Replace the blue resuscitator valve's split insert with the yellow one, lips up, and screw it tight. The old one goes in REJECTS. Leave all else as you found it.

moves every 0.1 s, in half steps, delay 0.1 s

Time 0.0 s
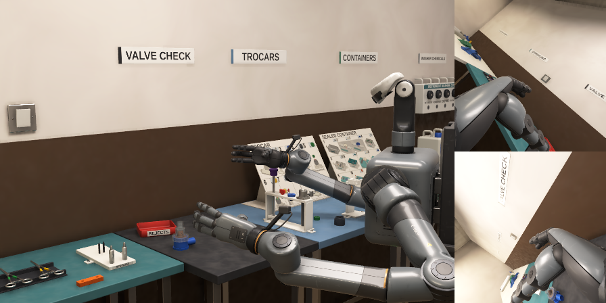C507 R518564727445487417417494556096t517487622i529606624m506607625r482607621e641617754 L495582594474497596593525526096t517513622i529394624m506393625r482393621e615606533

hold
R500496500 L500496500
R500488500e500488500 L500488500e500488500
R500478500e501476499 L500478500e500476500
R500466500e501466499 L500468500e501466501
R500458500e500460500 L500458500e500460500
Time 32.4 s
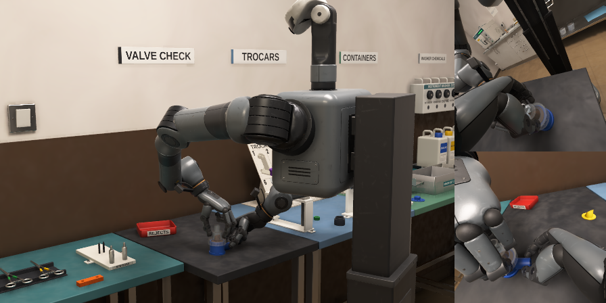C507 R500631678448569450449521583007t518530623i525562624m506545563r486543556e624569689 L491618669500600500407500536036t516479623i526428624m506427624r487460567e468528604

L499498504497594500500t500498500r500500501
L502496504497556500500t500501500i500504500m500504500r500500501
Li500504500m500504500
L499500499500504500500i500504500m500504500
Lt500498500i500499500m500499500r500500499
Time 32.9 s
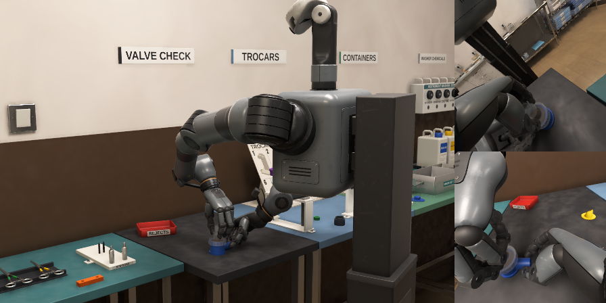C507 R501631678448569450449521583007t518530623i525562624m506545563r486543556e624569689 L491618669500600499438500579031t517479623i525432624m506432624r487460567e482532615

Lt501486498i500504499m500504499r500500498
Lt502478495i499508498m500507497r500500497
Lt501489498i500506499m500504499r500500497
L501500499500490500500t501488497i499508498m500505498r500500497
L501500496501452501500t501485496i499509498m500507498r500500497
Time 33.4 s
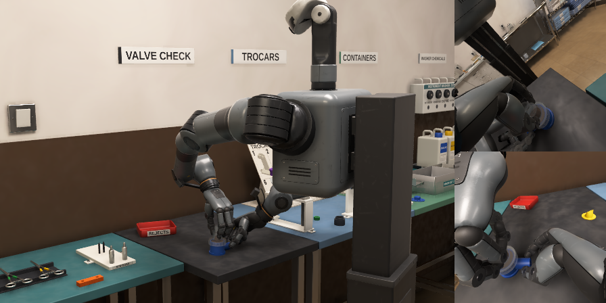C507 R501631678448569450449521583007t518530623i525562624m506545563r486543556e624569689 L491618669500600499438500579026t517474623i525432625m506433624r487460564e482532615

L501500496501414501500t501483495i499510497r500500497
L500500497501400499500t502482495i499510497m500508497r500500497
Rt502509498i499491497m500500501 L500500497501398499500t503480494i499512497m500509497r500500497
Rt502511497i499489496 L501500499501396501500t504477493i499512497m500511496
Rt502513497i499488496 L503500500503396500500t504476492i499513496r500499498
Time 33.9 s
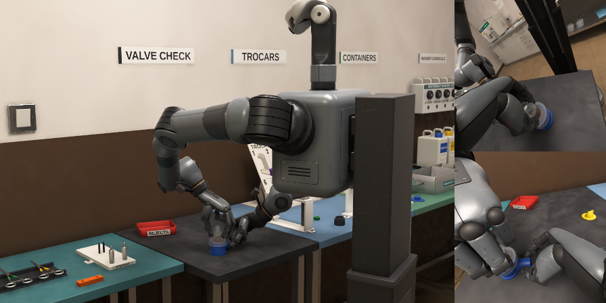C507 R500631678448569450448521583006t517530623i525562624m506545563r486543556e624569689 L491618668499600499400499508025t516474623i525433624m506433624r487460559e467528602

Rt503513496i499487495 L500502500501396499500t505474492i499515496m500513496r500499498
Rt503514496i499486495 L500502500501396499500
Rt504514496i499485495 L500502500503396500500
Rt504516495i499483494 L501502501503398500500t504475492i499513496m500511496r500499499
Rt504517494i499482493 L503502503500398500500t504478494i499512497m500509497
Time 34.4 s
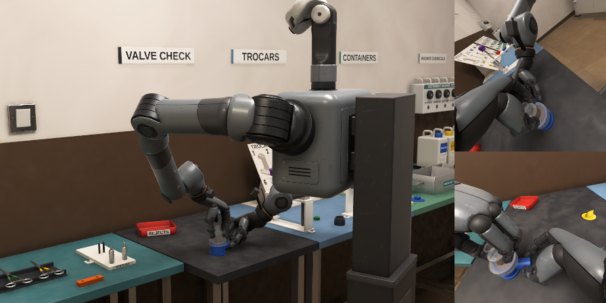C507 R500631678448569450448521583005t516531623i525562624m506545564r486543556e624569689 L492618668500600500439500421024t516474623i525433624m506434624r487459557e455519584

L504502504500398500500t504480494i499511497r500499499e540414558
L503502503501398501500t504481495i499510497m500508497
L499502501501398501500t504482495i499509497m500507497
L499502501501396501500t504483496i499508498m500507498e533494547
L499504499499406501500t502488498i499506499m500505499
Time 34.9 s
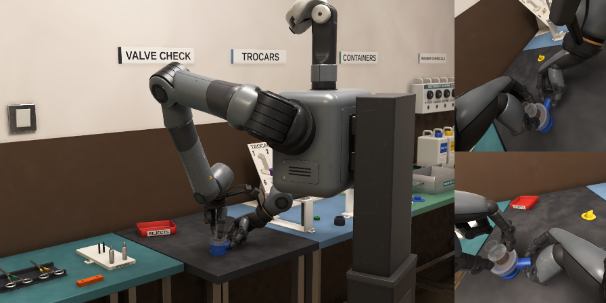C507 R501631678448569450449521583005t516532622i525562625m506545564r486543556e624569689 L492617669501600501531500405025t516475623i525433624m506434624r486458556e465500597

L500504494497446503500t500497500i500502500m500501500
Lt500501500i500499500m500499500
hold
L501502501500500500500t500501500i500498500m500498500
Lt500502500i500498500m500498500
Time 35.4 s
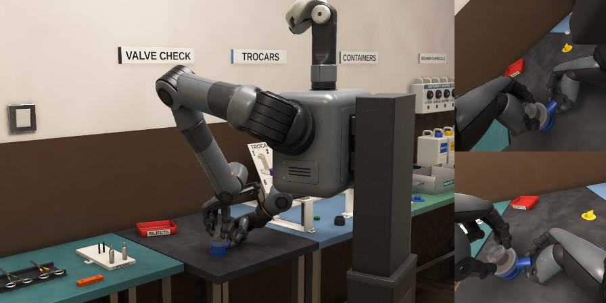C507 R500631678448569450449521583005t516532622i525562625m506545564r486543556e624569689 L492618668500600500561500421029t516477624i525432625m506432624r486458556e469502602

L500502500i500498500m500498500
hold
L500500500500510500500t500502500i500498500m500498500
L500498503500548500500t500502500i500498500
Rt505514496i499485494 L497498503500586500500t501501500m500498500r500501504e464500451
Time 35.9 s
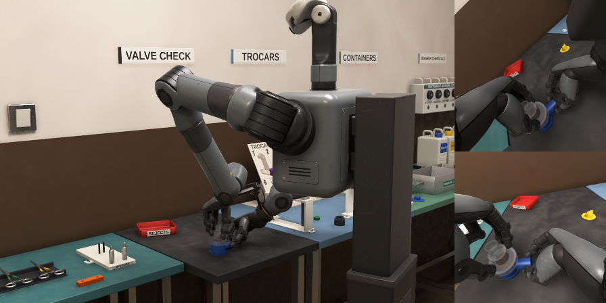C507 R501631678448569450449521583005t516532622i525562624m506545564r486543556e624569689 L492618668500600500555500416034t516479624i526429625m506429624r486458556e468502602

Rt504511497i499488496 L496500499500602500500i500499500m500498500r500502506
L498500496499602499500i500499500r500502508
Rt503507499i499493498m500500499 L498500496499604499500
L497500497500604500500r500500504
L497500497500604500500
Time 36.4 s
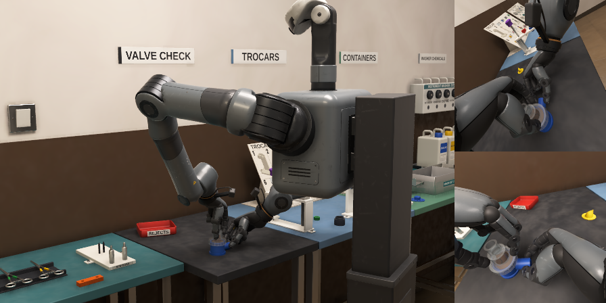C507 R500631678448569450449521583007t517530623i525562625m506545563r486543556e624569689 L492618669499600499465499407036t517480624i526427625m506427624r487460564e458508588

Rt502508498 L496500499499604499500r500500502
L497498500499604499500
L499498501499604499500
L500498503499604499500
L500498503499604499500
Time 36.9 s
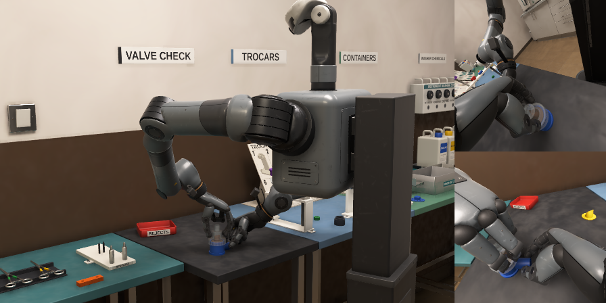C507 R500631678448569450449521583007t518530623i525562625m506545563r486543556e624569689 L491618668499600500403499478036t517480624i526427625m506427624r487460567e460521592

L501498501499604499500
L501498501497602500500t500499500i500501500
L500498503497604500500t501494499i500503499m500502499r500500499
L499498504497594500500t500497500i500503500m500503500r500500501
L502498504500556500500t500496500i500505500m500504500r500500501
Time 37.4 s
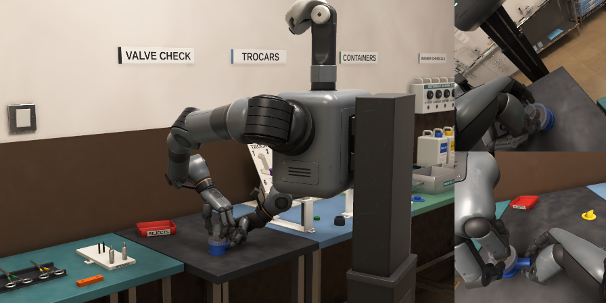C507 R501631678448569450449521583007t518530623i525562625m506545563r486543556e624569689 L491618669500600500427500568033t517477623i526429624m506428624r487460566e477530611

Lt500502500m500504500r500500501
Li500504500m500504500
L499500499t500493498i500503499m500502499r500500499
Lt501481496i499507498m500506498r500500497
Lt502472492i499512496m500510496
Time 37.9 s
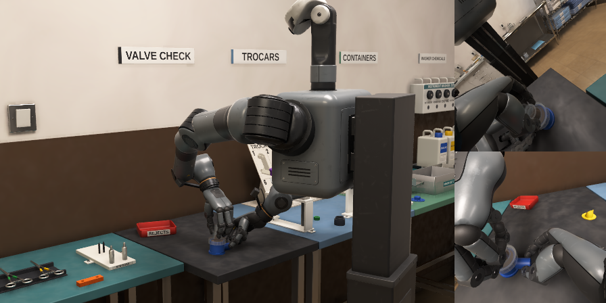C507 R500631678448569450449521583007t518530623i525562625m506545563r486543556e624569689 L491617669500600500438500579027t517477623i525433624m506432624r487460567e482531615

Lt503474492i499513496m500512495r500500497
Lt503474492i499515496m500513495r500500497
Lr500500497
Lr500500497
Lt503475492i499513496m500512496r500500497
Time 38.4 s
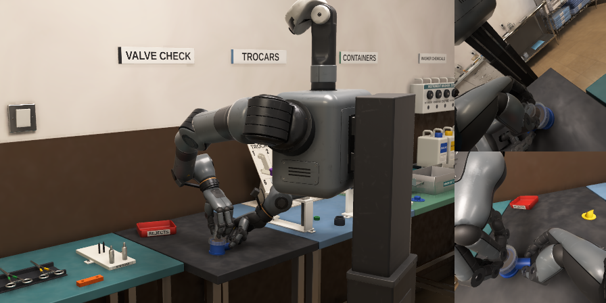C507 R500631678448569450449521583007t517530623i525562625m506545563r486543556e624569689 L491617669500600500438500579024t517474623i525434625m506433624r487460562e482531615

Lt503478493i499512496m500511496
L500500500500490500500t502480495i499511497m500509497r500499497
L501500499500454500500t502481495i499510497
Rt501508498m500500501 L501502496500416500500t502482495r500499498
L500502494500400500500i499509497m500508497r500499499
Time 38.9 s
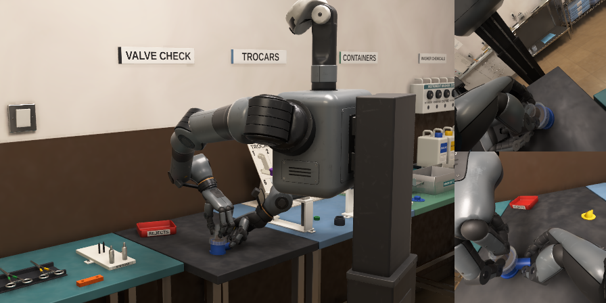C507 R501631679448569450449521583006t517531623i525562625m506545563r486543556e624569689 L492617669499600500422500562025t516475623i525434624m506433624r487459558e479530613

L500502497500396500500t503483495r500499499
Rt502509498 L500502500503396500500r500499499
Rt502511497i499490497 L500502500503398500500t503481495i499510497m500509497
Rt502512496i499488496 L501502499501398499500t503478494i499512497m500510497
Rt503514496i499486495 L500504500501398499500t503475492i499513496m500511496
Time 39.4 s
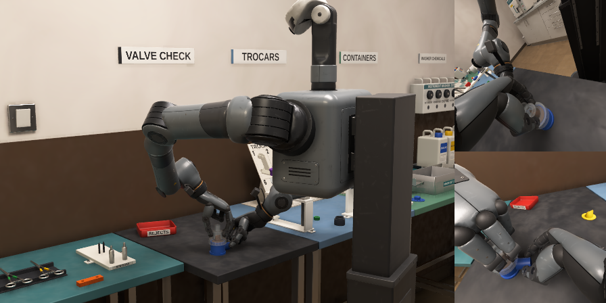C507 R500631678448569450448521583006t517531623i525562625m506545564r486543556e624569689 L492617669499600500405499469025t517474623i525434624m506433624r486457556e460524594

Rt503515495i499484494 L500504500501398499500
Rt503517494i498482493 L500502503501396501500
L502502504501398501500t503476493
L503502506501398499500
L500502506501398499500t503477494i499511497m500510497e551436568
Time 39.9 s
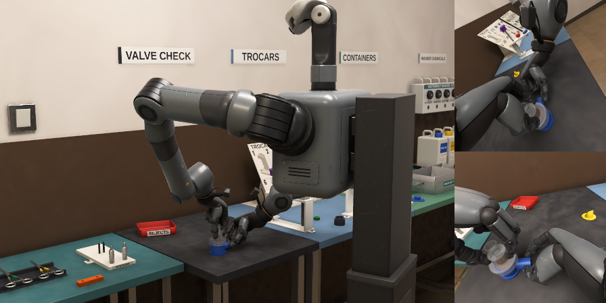C507 R500631678448569450449521583005t516532622i525562625m506545564r486543556e624569689 L492617668500600499473499404024t517474623i525434624m506433624r486457556e457510587

L497502506501396501500t503478494m500509497e550460564
L497504503500398503500t503479494i499510497e532496545
L499504499500408503500t502486496i499507498m500506498
L500504497500444503500t501496499i500502499m500502499
Lt500501500i500499500m500499500
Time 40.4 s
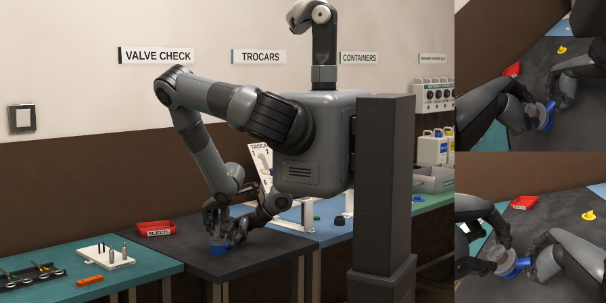C507 R500630678448569450449521583005t516532622i525562625m506545564r486543556e624569689 L492618668500600500559500419025t517475623i525433624m506433624r486457556e468502600

Lt500501500i500499500m500499500
Lt500502500i500498500m500498500
Lt500502500i500498500m500498500
Rt505516494 L500502503500510500500t500504500i500496500m500496500
L499500504500548500500t500503500m500498500
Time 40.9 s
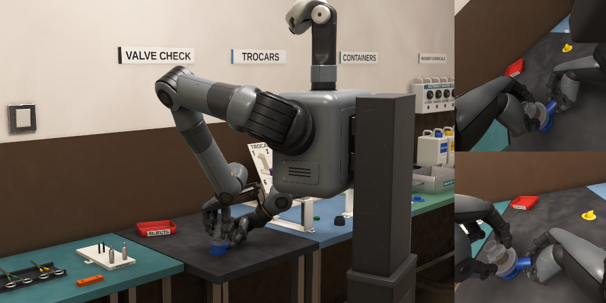C507 R500631678448569450449521583005t516532622i525562625m506545564r486543556e624569689 L492618668500600500561500420031t516478623i526431624m506430624r486457556e468503602

L497498503500586500500i500498500
L499498499500600500500i500499500r500501504
L498498496499604499500m500499500r500503506
L500498497499606499500i500499500r500502507
L497500497500604500500t500499500r500501506
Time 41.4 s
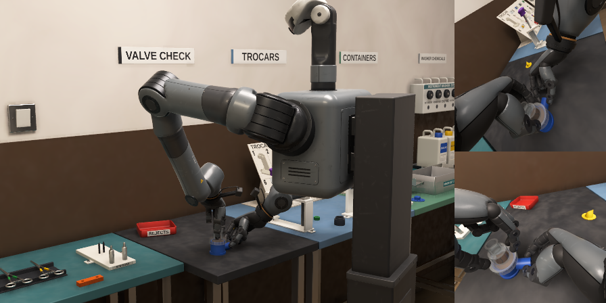C507 R500631678448569450449521583005t517532622i525562625m506545564r486543556e624569689 L492617669499600500483500401036t516480623i526428624m506428624r487460561e460506590

L496500499500604500500r500500504
L496498499499604499500r500500503
L497498500499604499500
L501498501499604499500
L501496501499604499500
